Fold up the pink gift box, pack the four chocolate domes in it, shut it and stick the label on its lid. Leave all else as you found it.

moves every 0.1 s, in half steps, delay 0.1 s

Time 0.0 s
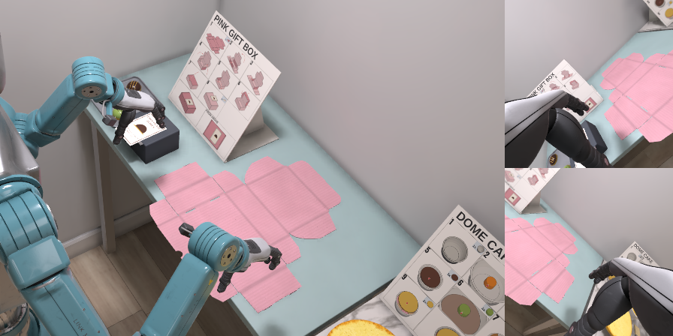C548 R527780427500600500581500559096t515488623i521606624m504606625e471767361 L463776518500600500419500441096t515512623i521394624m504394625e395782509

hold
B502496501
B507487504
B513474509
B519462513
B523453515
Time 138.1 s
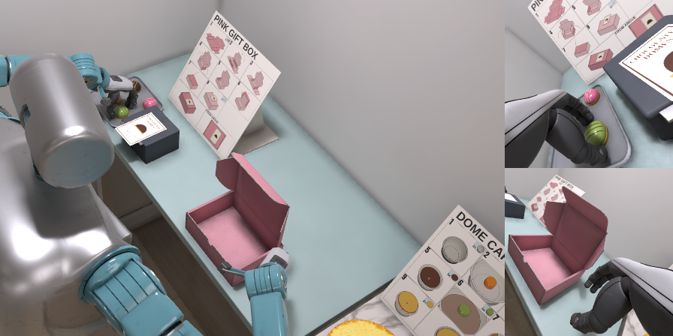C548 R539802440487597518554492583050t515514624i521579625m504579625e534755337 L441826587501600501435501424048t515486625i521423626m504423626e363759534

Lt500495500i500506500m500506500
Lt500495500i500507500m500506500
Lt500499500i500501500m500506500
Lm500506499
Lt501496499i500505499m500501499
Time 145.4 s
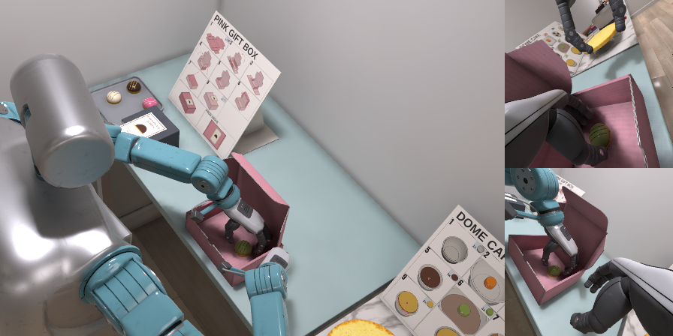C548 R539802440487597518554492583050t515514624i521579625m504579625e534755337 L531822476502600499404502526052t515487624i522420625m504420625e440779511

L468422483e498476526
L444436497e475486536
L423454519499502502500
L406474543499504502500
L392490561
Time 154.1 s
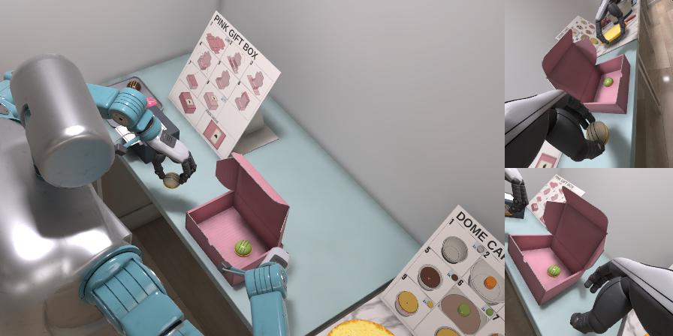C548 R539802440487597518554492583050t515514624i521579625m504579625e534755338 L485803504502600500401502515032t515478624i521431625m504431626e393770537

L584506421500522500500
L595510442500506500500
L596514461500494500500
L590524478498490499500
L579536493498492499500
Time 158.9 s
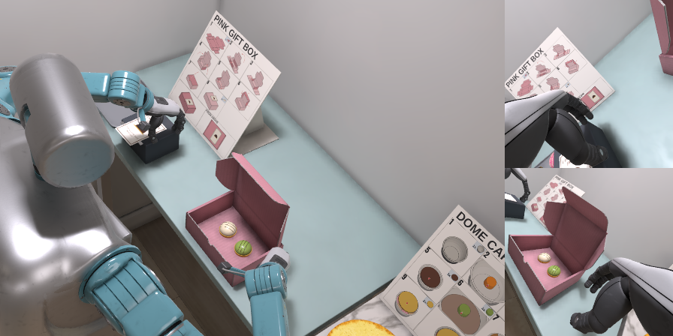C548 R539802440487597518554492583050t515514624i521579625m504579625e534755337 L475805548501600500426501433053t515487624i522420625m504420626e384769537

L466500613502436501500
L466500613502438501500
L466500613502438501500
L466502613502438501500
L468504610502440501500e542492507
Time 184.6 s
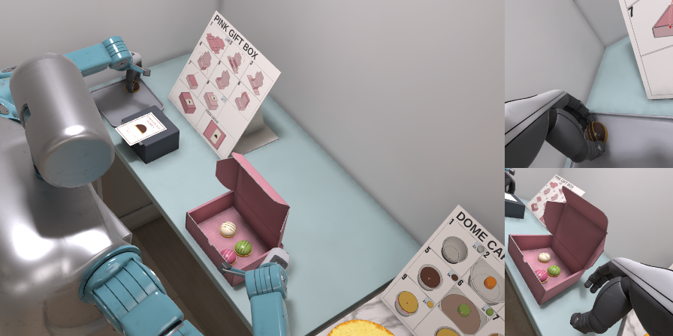C548 R539802440487597518554492583050t515514624i521579625m504579625e534754337 L446824614500600501488501401033t515479624i521431625m504430625e390768538

L500480500
L500484500t501495500i500504500m500503500
Lm500503499
Lt501494499i500505499
hold
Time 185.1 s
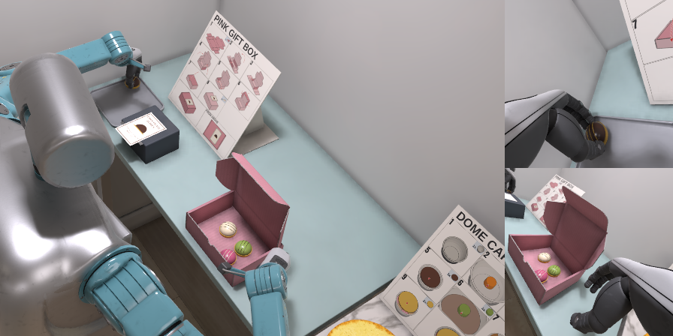C548 R539802440487597518554492583050t515514624i521579625m504579625e534754337 L446821614500600501488501401032t515479624i521432625m504431626e390767538

hold
hold
L500470500
L500438500t500493499m500503499
L501420496500502500500
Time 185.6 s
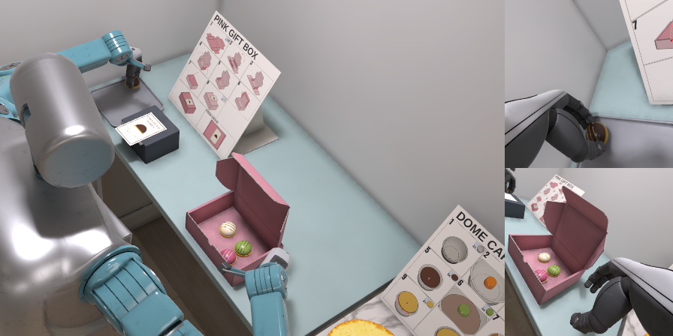C548 R539802440487597518554492583050t515514624i521579625m504579625e534754337 L446819614500600501488501401032t515479624i521432625m504431625e389766539

L503424487500506500500
L512438469500514500500
L522458446500522500500e464484500
L531482418500532500500
L537496400500542500500
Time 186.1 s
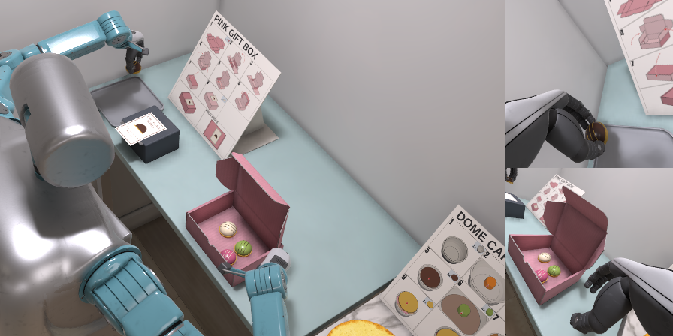C548 R539802440487597518554492583050t515514624i521579625m504579625e534754337 L448801607500600502478502402032t515479624i521432625m503432625e383761540

L542502391497546500500
L543502389497546500500
L543502389498546499500
L543504389498548499500
L543502389499548502500
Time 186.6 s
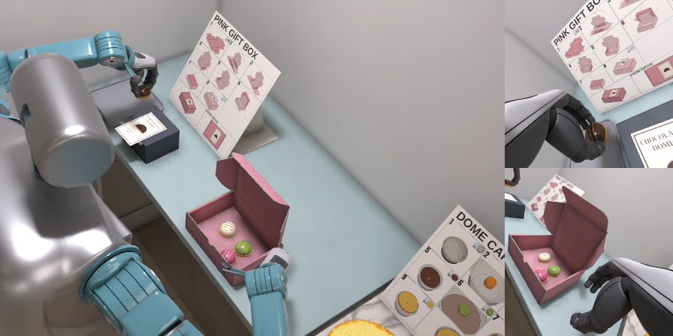C548 R539802440487597518554492583050t515514624i521579625m504579625e534754337 L458801580501600502443502418032t515479624i521432625m503432625e374761538

L544504390499546502500
L546502389498546499500e510506500
L543502389498546499500
L542500391498546499500
L543502389497546500500
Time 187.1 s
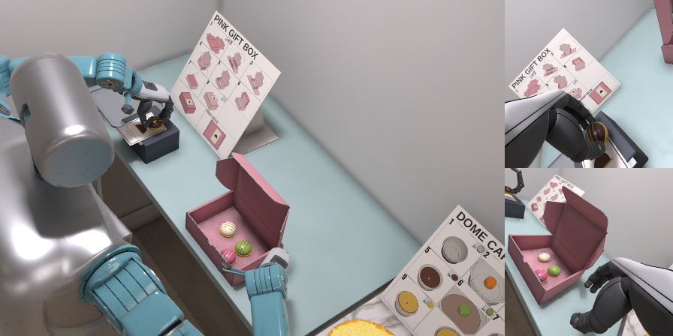C548 R539802440487597518554492583050t515514624i521579625m504579625e534754337 L469801551501600502414502449032t515479624i521432625m503432625e375763537

L543502392500546500500
L542502391500546500500
L542502391500546500500t499493499
L542500391497546500500
L542502391497546500500
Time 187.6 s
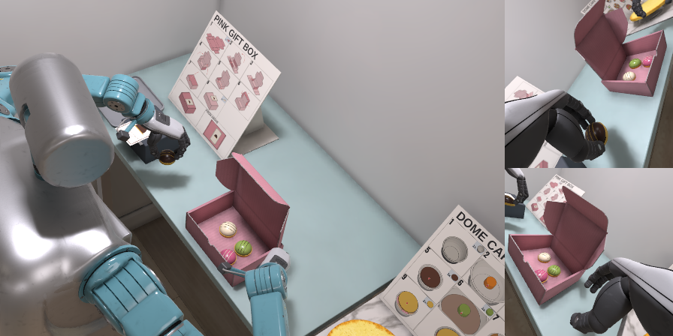C548 R539802440487597518554492583050t515514624i521579625m504579625e534754337 L480802522502600501401502489032t515479624i521432625m503432625e387769537

L543502392500546500500
L549502397500548500500
L558504406500548500500
L570508423498548499500
L578510441498548499500
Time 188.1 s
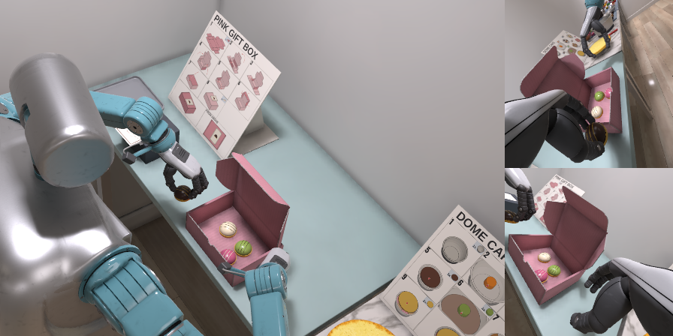C548 R539802440487597518554492583050t515514624i521579625m504579625e534754337 L493803494501600500405501531032t514479624i521433625m503431625e407774533

L579516457498542499500
L567526466500534500500
L540546481500520500500
L515562494500508500500
L500570500
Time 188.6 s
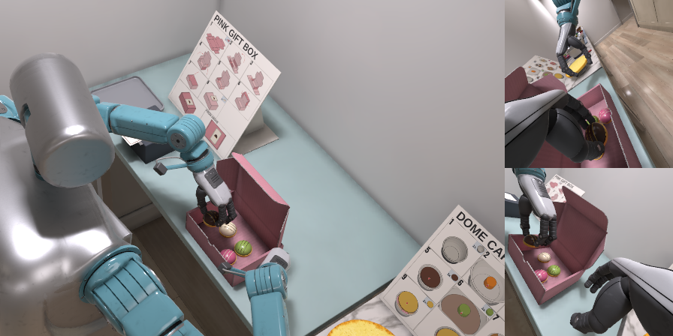C548 R539802440487597518554492583050t515514624i521579625m504579625e534754337 L510809483501600499421501561032t514479624i521433625m503431625e427774525

L498566499
R500500500 L500542500
L500516500
hold
hold
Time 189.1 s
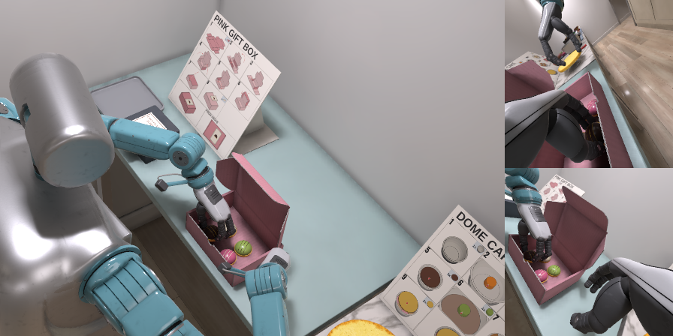C548 R539802440487597518554492583050t515514624i521579625m504579625e534754337 L510822483501600499421501562032t514479624i521433625m503431625e425780522

Lt501493499
L499506502e499498504
L499518502e498502503
L502524501
L500520500
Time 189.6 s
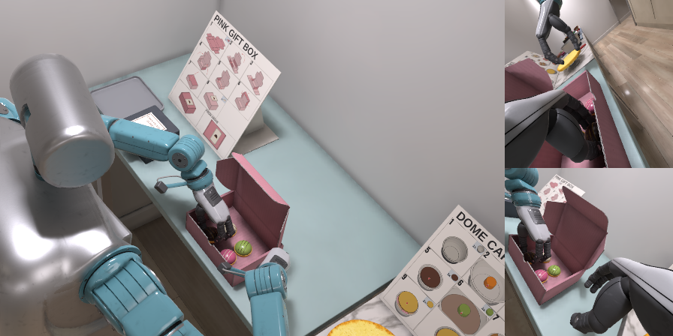C548 R539802440487597518554492583050t515514624i521579625m504579625e534755337 L510824483501600499421501561032t514479624i521433625m503431625e425780523

L500510500
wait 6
Lt501494500i500503500
Lt500498500i500501500m500501500
Lt500501500i500499500m500499500
hold
Lt500502500i500498500m500498500
Lt500503500i500497500m500497500
Lt500505500i500493500m500493500
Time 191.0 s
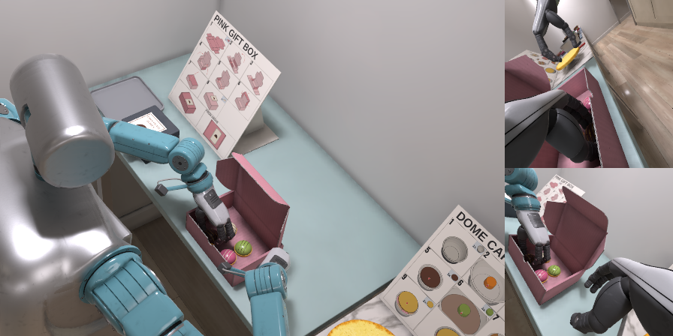C548 R539802440487597518554492583050t515514624i521579625m504579625e534755337 L510826483501600499421501561036t514481624i521430625m503430625e424780522

Lt501508500i500490500m500491500
Lt501505500i500493500
Lt501501500m501497500
L500496500
L500472500
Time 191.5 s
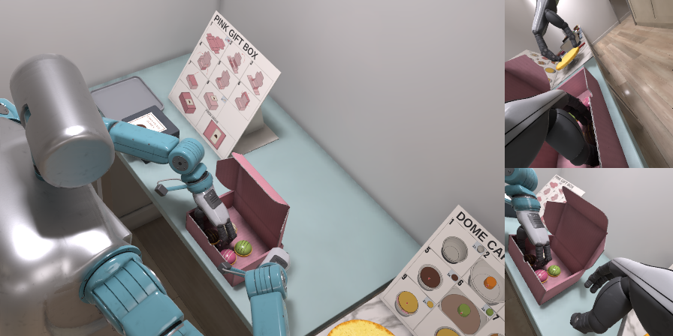C548 R539802440487597518554492583050t515514624i521579625m504579625e534755337 L510826483501600499421501561051t515487624i521421625m504421625e424781522

L500444500t500499500
L500428500
L498428499
L492438504496488499500
L483452509494474498500
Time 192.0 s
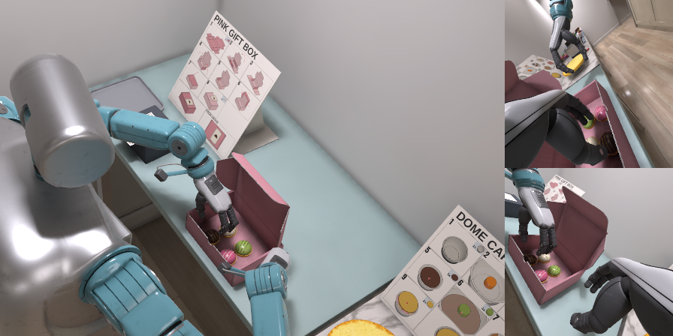C548 R539802440487597518554492583050t515514624i521579625m504579625e534754337 L510811483501600499421502561050t515486624i521421625m504421625e426776525

L469470514490456497500
L461482515486444499500
L458490518486440499500
L458494518486438499500
L457496520484436498500
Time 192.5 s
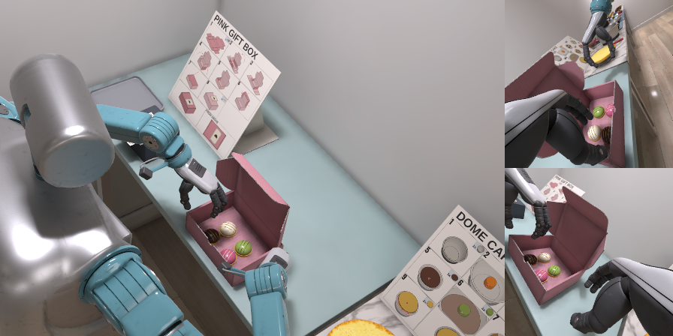C548 R539802440487597518554492583050t515514624i521579625m504579625e534754337 L501805486506599490402508520050t515486624i521421625m504421625e415778528

L454494523484436498500
L459492534487446497500
L466494547490458500500
L472494572494476501500
L478494591
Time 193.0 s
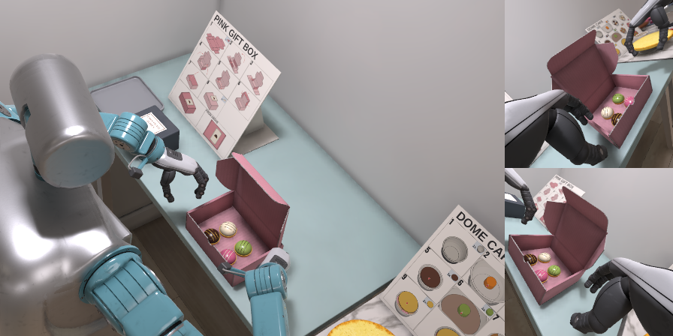C548 R539802440487597518554492583050t515514624i521579625m504579625e534754337 L491803495514598483404509472050t515486624i521421625m504421625e400784527

L486494567
L496496528
L500500503
hold
hold
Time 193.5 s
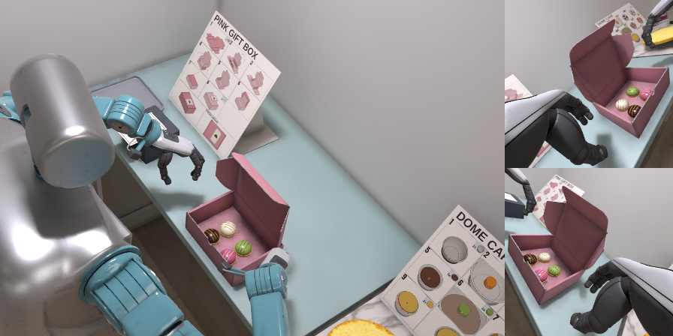C548 R539802440487597518554492583050t515514624i521579625m504579625e534755337 L489802507514597483405509471050t515486624i521421625m504421625e393780531

hold
hold
L501502498
hold
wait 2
R514494508510486513500 L511494511485514493500
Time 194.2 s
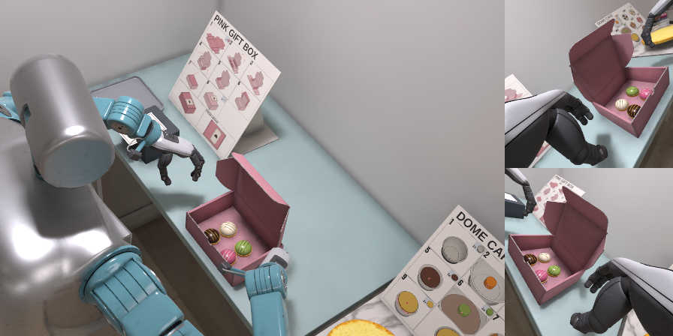C548 R539802440487597518554492583050t515514624i521579625m504579625e534755337 L489802506514598483405509471050t515486624i521421625m504421625e393780531

R528488516520474526500 L522488524470526487500
R540482521527470531500 L529484535462530483500
R541482522527470531500e501538518 L530484533462530483500
R543482523528470532500e499572540 L533482536462530481500
R547482531532466534500 L543482539459534481500
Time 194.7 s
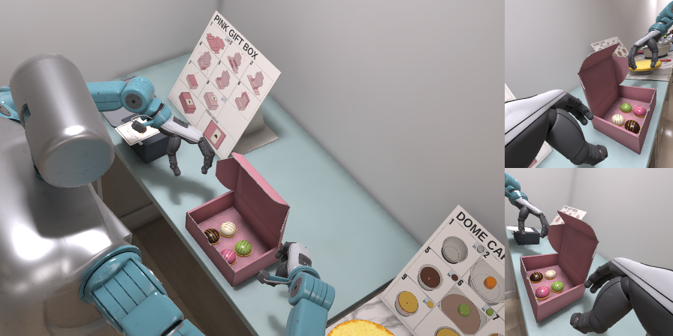C548 R546798445460587529537486592050t515514624i521579625m504579625e535755339 L495799512517587454401514490050t515486624i521421625m504421625e392777533

R555478543533466533500 L555480543457534480500
R556478556524474524500 L569478541469526484500
R550480564513486513500 L573480533485514491500
R527484564 L568484510495504496500
R505490559 L559492490
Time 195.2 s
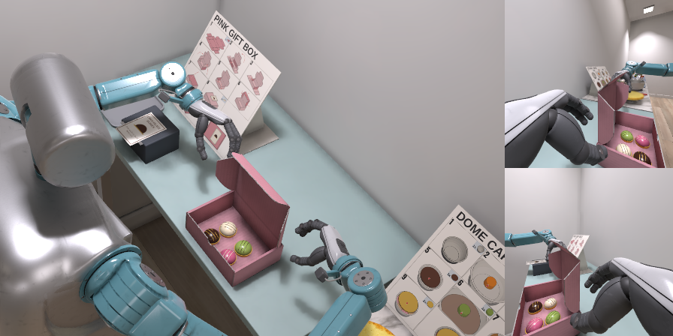C548 R558792458436569534521472594050t515514624i521579625m504579625e539772363 L511793520514569429404527507050t515486624i521421625m504421625e415775530

R496496538 L535498487
R499500514500500500500 L512500494
hold
hold
hold
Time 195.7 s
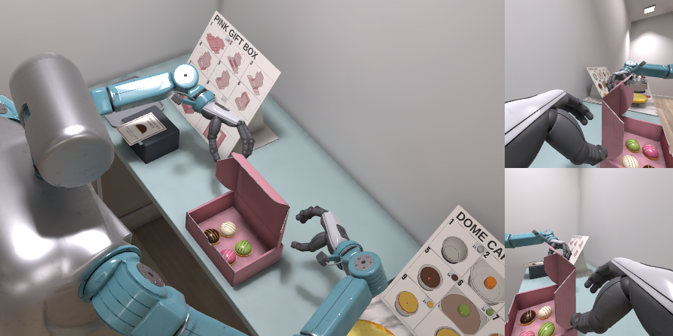C548 R558792465436569534520473594050t515514624i521579625m504579625e540773372 L518792518515569430404527506050t515486624i521421625m504421625e423773528

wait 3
R500502497
hold
R500500500
hold
hold
R489498511504500495500 L509498485504500495500
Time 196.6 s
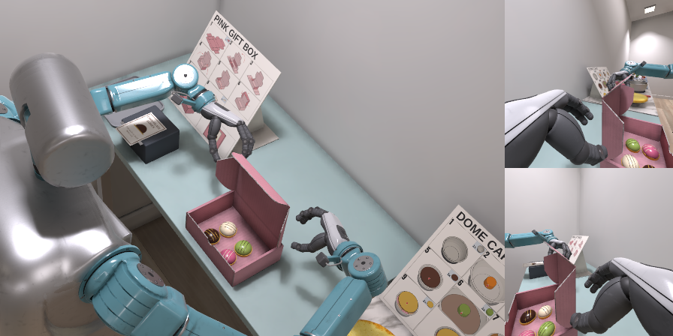C548 R558792464436569534521473594050t515514624i521579625m504579625e540773371 L518792518515569430404527506050t515486624i521421625m504421625e422773528

R474496523509500492500 L518496471507500488500
R468494526518504486500 L517496465509498479500
R471494521525506484500 L513494467509494472500
R473494515525510487500 L509494469505490471500
R473494515525512494500 L506496472500488474500
